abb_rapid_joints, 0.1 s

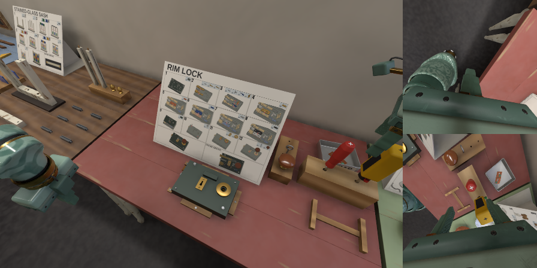R joints 118 76 -103 111 -121 113 -49, 430 -395 249, 1 1 -100, 72 -69 0, 74. L joints 76 78 -87 129 -134 93 -77, 358 333 98, 0 0 -100, 98 -21 0, 0. Torso joints 291. Base. Head 0 48. Camera 164 0 565, 67 0 -74, 0 -100 0
T_ROB_R: MoveAbsJ [118.2,76.4,-103.0,111.4,-120.7,113.1,-48.5], vmax, fine, tool0;
T_ROB_R: g_MoveTo 73.8;
T_ROB_L: MoveAbsJ [76.1,77.5,-87.0,129.0,-134.4,93.1,-76.9], vmax, fine, tool0;
T_ROB_L: g_MoveTo 0.0;
Set_torso [291.0];
Set_base [0.0,0.0,0.0];
Set_head [0.0,48.0];

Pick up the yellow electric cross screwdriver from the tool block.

T_ROB_R: MoveAbsJ [120.3,81.0,-104.4,108.2,-123.0,115.6,-69.8], vmax, fine, tool0;
T_ROB_L: MoveAbsJ [76.1,77.5,-87.0,129.0,-134.5,93.2,-77.0], vmax, fine, tool0;
T_ROB_L: g_MoveTo 0.2;
Set_base [0.0,-0.2,0.0];
